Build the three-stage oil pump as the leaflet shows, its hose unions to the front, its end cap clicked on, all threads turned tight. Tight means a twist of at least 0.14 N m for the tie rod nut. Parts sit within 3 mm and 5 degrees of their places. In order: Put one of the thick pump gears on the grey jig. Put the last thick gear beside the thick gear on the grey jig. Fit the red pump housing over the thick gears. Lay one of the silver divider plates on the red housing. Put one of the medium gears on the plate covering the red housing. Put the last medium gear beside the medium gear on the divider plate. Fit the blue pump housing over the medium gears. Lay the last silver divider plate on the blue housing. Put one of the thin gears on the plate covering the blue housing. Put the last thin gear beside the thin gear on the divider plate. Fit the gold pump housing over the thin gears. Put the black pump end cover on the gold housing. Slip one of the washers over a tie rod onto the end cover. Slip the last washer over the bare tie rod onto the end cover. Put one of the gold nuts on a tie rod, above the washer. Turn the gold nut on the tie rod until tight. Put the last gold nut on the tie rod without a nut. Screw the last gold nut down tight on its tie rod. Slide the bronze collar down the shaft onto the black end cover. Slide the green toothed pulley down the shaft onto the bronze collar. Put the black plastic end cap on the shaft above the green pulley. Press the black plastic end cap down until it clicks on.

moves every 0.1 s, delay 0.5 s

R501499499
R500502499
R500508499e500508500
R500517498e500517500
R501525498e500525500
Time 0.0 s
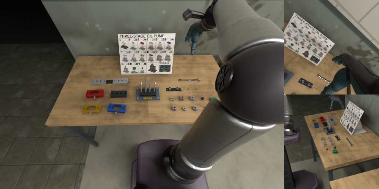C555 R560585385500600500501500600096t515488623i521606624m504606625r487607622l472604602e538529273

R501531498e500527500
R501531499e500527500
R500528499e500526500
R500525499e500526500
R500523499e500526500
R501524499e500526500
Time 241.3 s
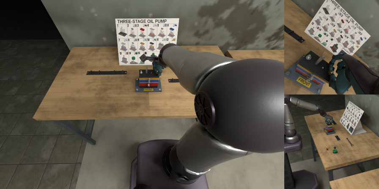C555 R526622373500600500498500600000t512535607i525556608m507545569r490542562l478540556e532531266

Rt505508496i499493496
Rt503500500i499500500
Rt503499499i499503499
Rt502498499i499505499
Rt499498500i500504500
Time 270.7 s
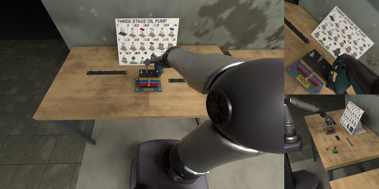C555 R525622373499600506482494598006t518532606i518563608m506543574r490540566l478539559e536531266

Rt501514493i502490493m500500497r500500498l501500498
Rt503522487i504483487r500500497
R501500499499503500500t503523486i505480485m500500497l501500497
R501500499499508500500t503524485i505478484m500500497r500500497
R501500499500513500500m500500497r500500497l501500497
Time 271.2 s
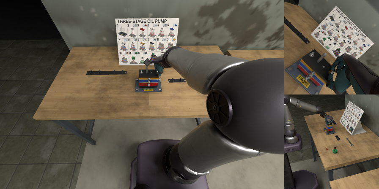C555 R525622374499600506482494598004t518531607i519557608m506543574r490540566l478539559e536531266

R501500499500515501500m500500497e492501496
R501500499500516501500m500500497r500500497l500500498
R501501499500517500500m500500497l500500498
R501501499500517500500
R501501499500517500500m500500497r500501498l500501498
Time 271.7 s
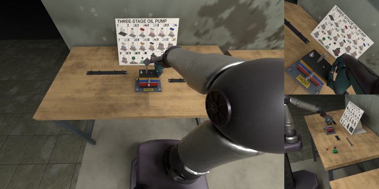C555 R525622373500600505486495599001t517534606i518558608m506544570r490540562l479539556e536531266

R501501499500514500500
hold
Ri505477482m500501499r499501499l500501499
hold
hold
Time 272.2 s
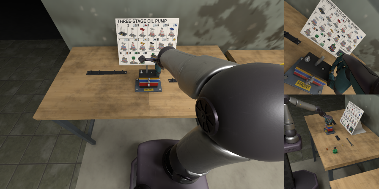C555 R525622373500600505510495599001t516534607i518558609m507544566r491540559l479539553e530531264

Rt503513493i502487492
Rt499500500i499500500m500499500r501500500
Rt499498500i499502500
Rt499495500i498505500
hold
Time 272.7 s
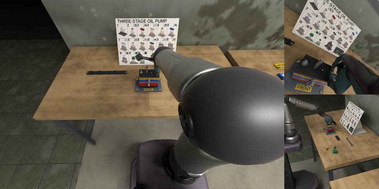C555 R526622373501600505519495598002t516534607i519558609m507545563r490541557l478541551e527532264

hold
Rt501500500i499502500m500500505r499499502l500499504
Rt501501500m500500506
Rm500500505
Rt501501500m500500503r500500502l501499502
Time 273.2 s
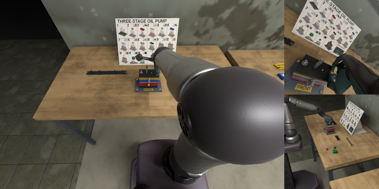C555 R526622373501600505519495598008t515529607i518562609m507544563r491541557l478541551e526532264

Rm500500504l501499503
Ri500500499m500500504r500500502l501499504
Rr500500502l500500503
Rt501500500m500500502r500500502
Rr500500502l500500501
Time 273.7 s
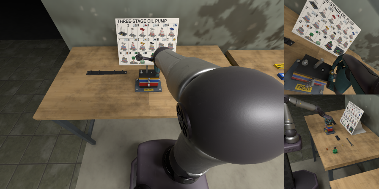C555 R526622373501600505519495598008t516530607i518564609m507543569r490540559l478540555e526532264

R501499499r500500502
R502498499r500500502
Rr500500502
Rr500500502
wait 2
Rt500497500i500503500
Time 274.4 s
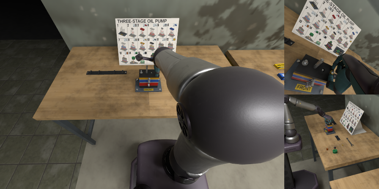C555 R526622373501600505519495598008t518531607i518564608m507543574r490540564l479539559e527532264

hold
hold
hold
hold
hold
hold
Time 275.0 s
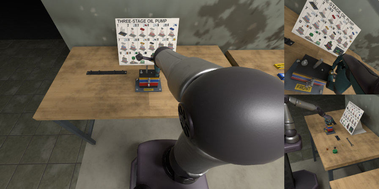C555 R526622373501600505519495598011t518529607i518566608m507543574r490540566l479539559e527532264

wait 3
R501500499500494500500t500503499i500498499
R500500499500487500500t500509497i501492497m500500498r500500498l500501499
R501500500500481500500t500504499i500497499m499500500r499500500l501500500
R501499500500480500500t501509497i501492497m500500498r500500498l500501498
R501499500500480500500t500498501i500499501m500500501r500500501l500500501
R501498500501480501500t500504498i501494498m500500499r500500498l500500499
R501499500501479501500t499496501i499504502m500500502r500500502l500500501
R501499500500479500500r500500501
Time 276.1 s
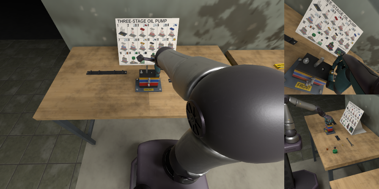C555 R526622373501600505508495600004t518533605i518561606m506543573r490540565l479539559e532531265

R501499500500479500500t499496502
R500499500500480500500t500499501l501500501
R501499499500480500500
R500499499500479500500
R500499499501479501500
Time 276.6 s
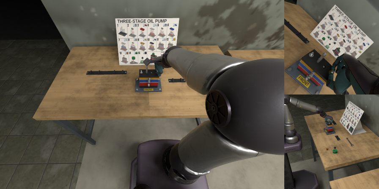C555 R526622373499600505478495597006t517532606i518562607m506543574r490540566l478539559e536531267

R501499500501479501500
R501500500501480501500
R501499500500480500500
R500500499500480500500
R500499499500480500500
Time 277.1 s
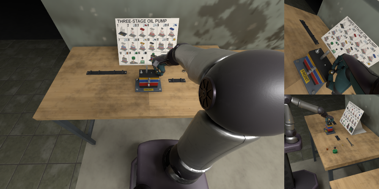C555 R525622373497600504449495586007t517531607i518563607m506543574r490540566l479539560e535531271

R501500499500480500500
R501500499500481500500
R501500499500486500500
hold
hold
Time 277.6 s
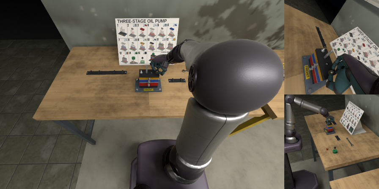C555 R525622374496600504426495567007t517531607i518563607m506543574r490540566l479539560e533533279

hold
hold
Rt500505500i500495501
hold
Ri501495500
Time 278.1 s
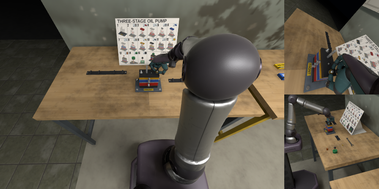C555 R525622373495600503415495552007t517531607i518563607m506543574r490540566l479539560e532534284

Rt500498499i501494499
Rt500502497i501495497
Rt502512493i503487492m500500498r500500498l500500498
R501499498t503521488i504481486m500500497r500500497
Rt503522487i502480485m500500497l501500497
R500499498500501500500t503523486i499479485m500500497r500500497
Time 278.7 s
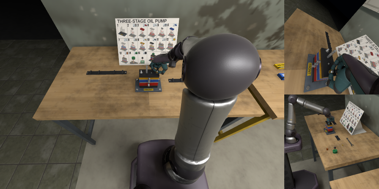C555 R525622373495600503415495552002t517534607i518559609m506543574r490540566l479539560e532534284

R501499500500506500500t505523485i502478484m500500497r500500497l501500498
R502500500500511500500m500500497l500500498
R502500501500515500500i504478483m500500497r500500497l500500498
R502500501500516500500
R502500501500517500500t507523484m500500497r500501497l500501498
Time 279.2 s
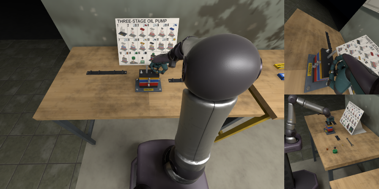C555 R525622373495600503415495552001t515535606i520558608m506543571r490540563l479539557e532534284

R502500501501517500500
R503500501501517500500
R503500501501516500500t508523484m500501498r500501498l500501498
R503500501500512500500
hold
